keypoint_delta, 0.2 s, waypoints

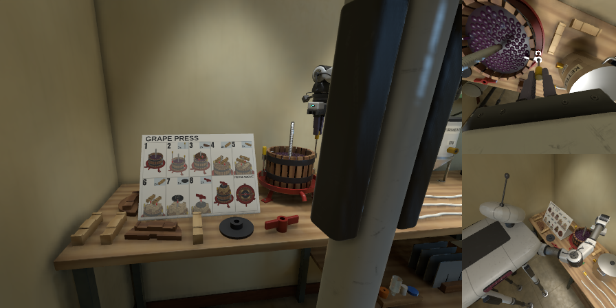R 361 138 878, 1 100 0, 78 -1 62, 14. Base. Camera 407, 0 26 97, 100 -1 0

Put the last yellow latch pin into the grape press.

R500528500511500509489500491 B500500500
